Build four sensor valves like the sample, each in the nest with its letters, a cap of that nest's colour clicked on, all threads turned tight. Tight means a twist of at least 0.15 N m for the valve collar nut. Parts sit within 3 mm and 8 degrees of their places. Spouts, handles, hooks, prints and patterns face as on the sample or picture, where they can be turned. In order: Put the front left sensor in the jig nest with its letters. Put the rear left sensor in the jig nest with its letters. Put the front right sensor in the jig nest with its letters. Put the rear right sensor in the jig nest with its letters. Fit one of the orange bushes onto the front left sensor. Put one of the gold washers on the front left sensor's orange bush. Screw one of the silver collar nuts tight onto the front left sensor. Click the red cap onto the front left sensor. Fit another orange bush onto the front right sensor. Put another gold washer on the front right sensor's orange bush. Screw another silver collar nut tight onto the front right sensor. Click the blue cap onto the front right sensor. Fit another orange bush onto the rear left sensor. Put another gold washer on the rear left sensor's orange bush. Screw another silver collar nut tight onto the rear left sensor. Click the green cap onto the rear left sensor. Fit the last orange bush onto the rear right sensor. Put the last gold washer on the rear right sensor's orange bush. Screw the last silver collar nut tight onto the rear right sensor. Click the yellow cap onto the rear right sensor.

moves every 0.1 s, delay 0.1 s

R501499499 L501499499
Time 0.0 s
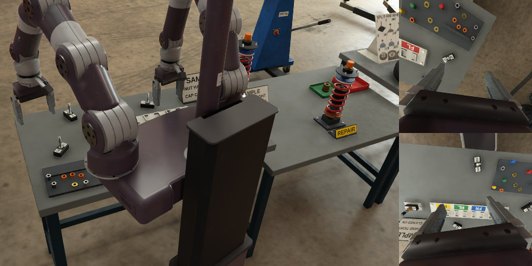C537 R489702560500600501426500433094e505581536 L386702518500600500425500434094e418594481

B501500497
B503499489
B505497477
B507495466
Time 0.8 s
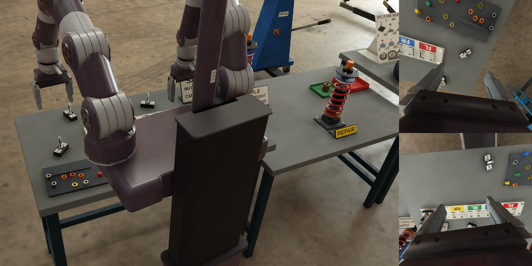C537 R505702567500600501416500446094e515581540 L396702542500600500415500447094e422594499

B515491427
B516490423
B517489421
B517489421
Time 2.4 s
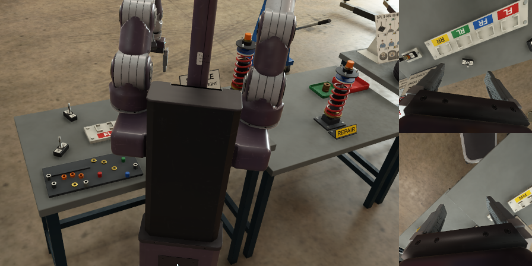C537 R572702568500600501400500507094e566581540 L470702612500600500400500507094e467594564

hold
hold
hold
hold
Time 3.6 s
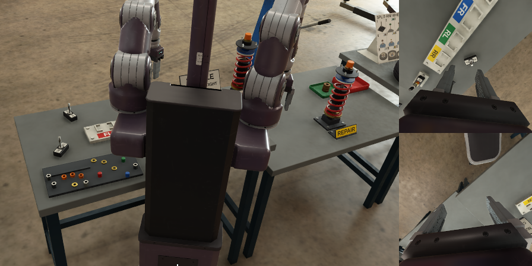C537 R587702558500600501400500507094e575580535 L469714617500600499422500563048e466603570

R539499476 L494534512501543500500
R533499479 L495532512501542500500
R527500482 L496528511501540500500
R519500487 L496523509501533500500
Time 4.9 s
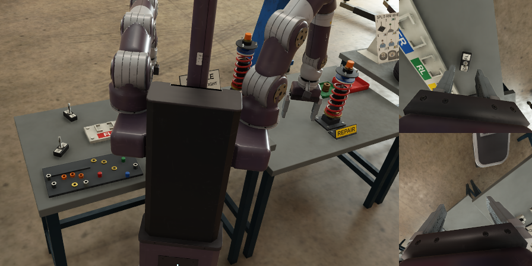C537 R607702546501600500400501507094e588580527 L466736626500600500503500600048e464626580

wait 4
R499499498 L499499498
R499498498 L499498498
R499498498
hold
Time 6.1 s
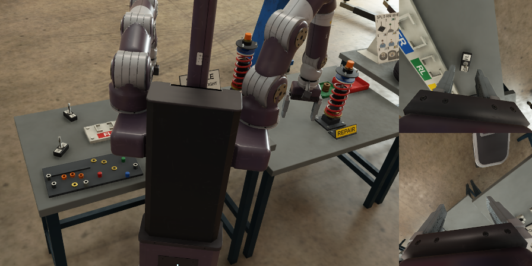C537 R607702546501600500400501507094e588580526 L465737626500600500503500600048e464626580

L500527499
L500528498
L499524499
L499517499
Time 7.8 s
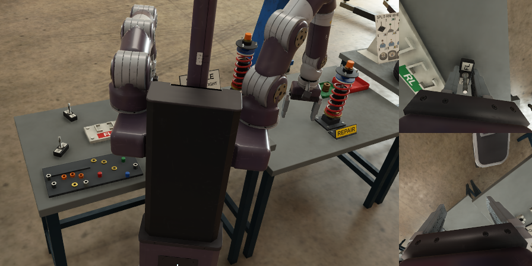C537 R607702546501600500400501507094e588580526 L464749624500600500502500600030e464636581

L471490459500488500500
L468495455499486500500
L467496454499486500500
L467496454499486500500
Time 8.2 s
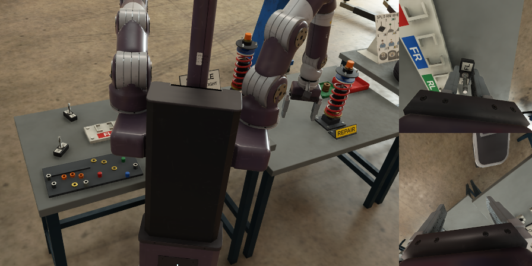C537 R607702546501600500400501507094e588580526 L452744609500600501486499599030e455624577

L467496454499485500500
L468496454499486500500
L468496455499487501500
L472500460500489501500
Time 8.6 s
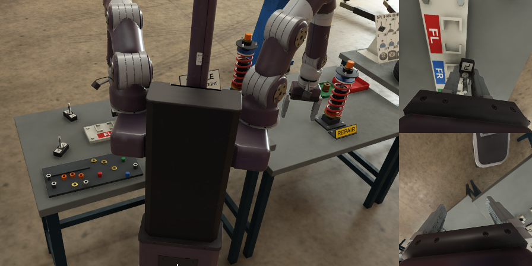C537 R607702546501600500400501507094e588580526 L437742590501600501466499594030e442618571

L479505469500493500500
L487508481
L494509491499499500500
L498507497500499500500
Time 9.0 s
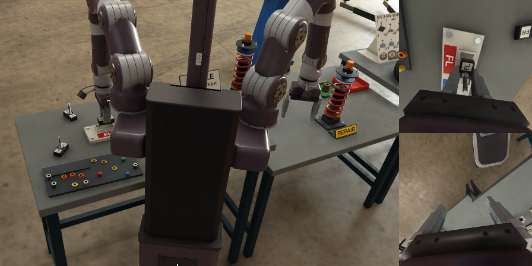C537 R607702546501600500400501507094e588580526 L428744577500600501456500590030e433618566

hold
hold
hold
hold
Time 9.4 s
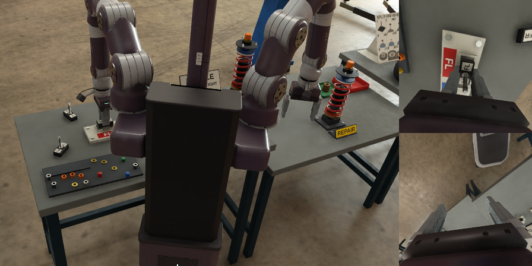C537 R607702546501600500400501507094e588580526 L427746577500600500455500589030e432619566

hold
Re500500499 L499500499e496500506
Re500500499 L499501498500500500500e494500509
Re500500499 L500502498e496502507
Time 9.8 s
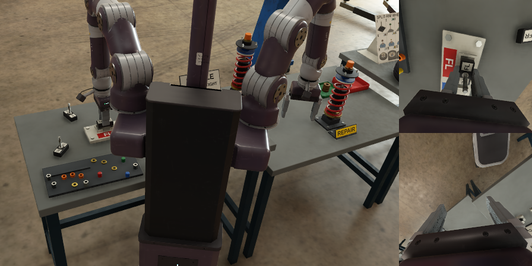C537 R607702546501600500400501507094e588580526 L427746577500600500455500589030e431619567

Re500500499 L500503499e498503504
L500503499
L500503499
L500501499
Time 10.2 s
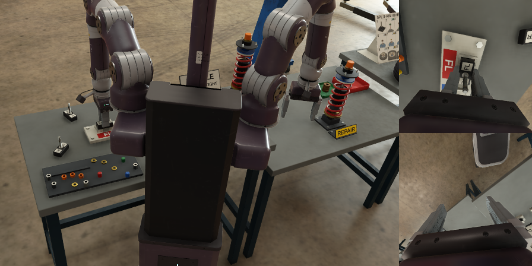C537 R607702546501600500400501507094e588580526 L427747577500600500455500589030e430621569

L500500499
hold
L500499499500500500500
hold
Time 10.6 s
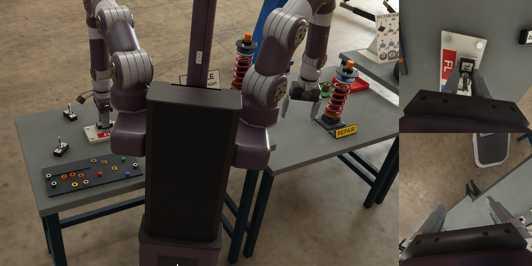C537 R607702546501600500400501507094e588580526 L427748577500600500455500589030e430621569

L500501499
L500503499
L500503499
L500501499500500500514
hold
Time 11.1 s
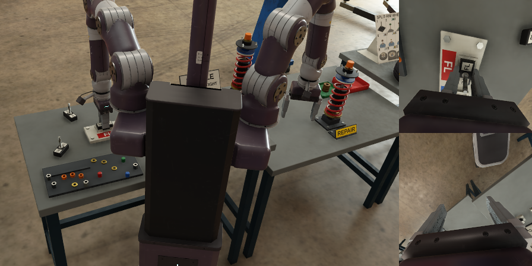C537 R607702546501600500400501507094e588580526 L427749577500600500455500589030e430622570

hold
hold
hold
L499493497
L496487494500499500505
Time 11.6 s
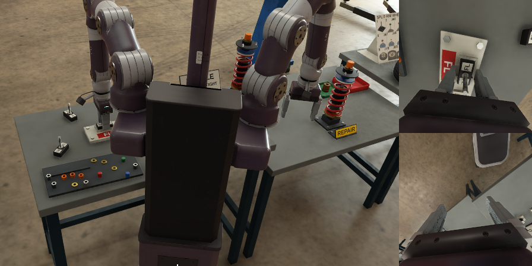C537 R607702546501600500400501507094e588580526 L427749577500600500455500589044e430622570

L487486483500494500500
L477487472500488500500
Re500500499 L470488465500481500500e474489469
Re499500501 L468489461500475500500e475490462
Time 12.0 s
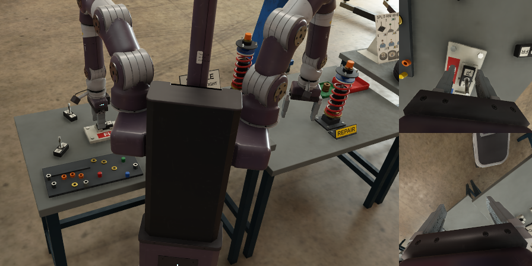C537 R607702546501600500400501507094e588580526 L423745572500600500450500586049e424617564

Re500500502 L468489460500472500500e478491458
L468488460500472500500e478490459
L470489460500472500500e476491463
Re501499502 L471490461500473500500e480492464
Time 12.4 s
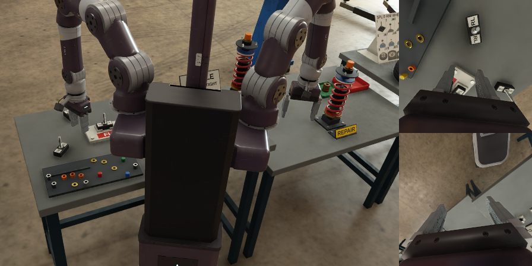C537 R607702546501600500400501507094e588580526 L406739555500600500419500559049e414613547

L475493468500478500500e485495471
L481495475499484500500e488497479
L489499484499491500500e492500489
L495502492e495503496
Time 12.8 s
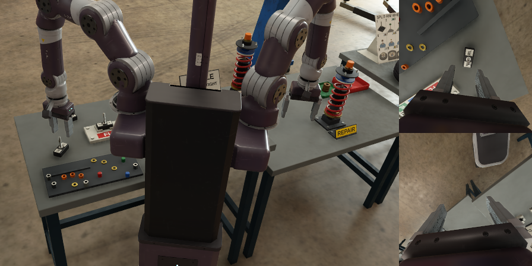C537 R607702545501600500400501507094e588580527 L395736542500600500404500530049e406610534

L499502497e498503499
Le500501500
L500500500
hold
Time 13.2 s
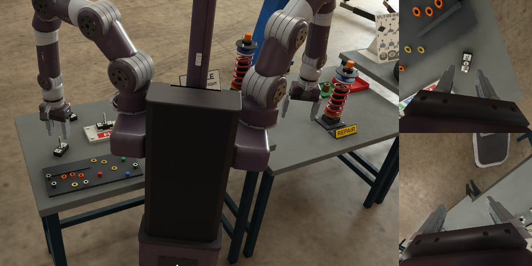C537 R607702546501600500400501507094e588580527 L393737540500600500404500527049e405611533

hold
hold
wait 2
L502499500
hold
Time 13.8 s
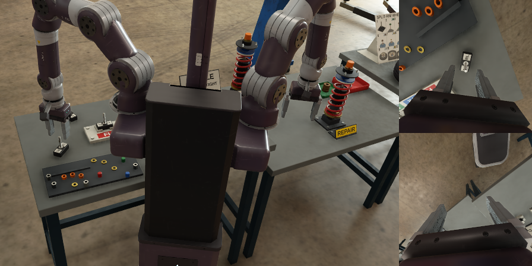C537 R607702546501600500400501507094e588580527 L393737540500600500404500527049e405611533

hold
hold
L500504499
L500511499
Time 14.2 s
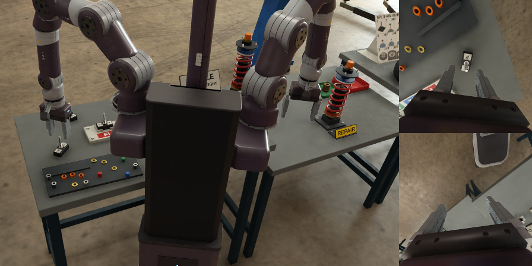C537 R607702546501600500400501507094e588580527 L394737540500600500404500527049e405611533

L500520499
L500526499
L500526500
Re500500501 L500522500e499523501
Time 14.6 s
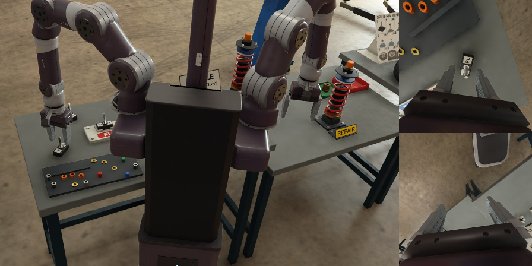C537 R607702546501600500400501507094e588580527 L394745540500600500404500527049e402619535

L501516499
L501509499
L501504499
hold
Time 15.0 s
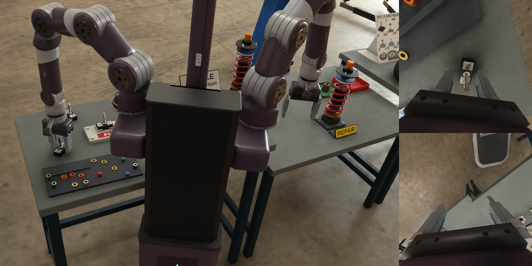C537 R607702546501600500400501507094e588580527 L394753540500600500404500527049e402626535

hold
L500499500501500501473
hold
L501499500500500500500
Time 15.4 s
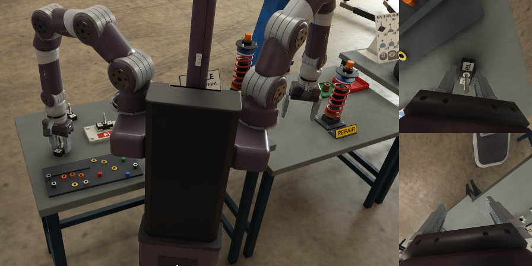C537 R607702546501600500400501507094e588580527 L394753540500600500404500527043e402627535

hold
L500498499
L500490499
L501480499
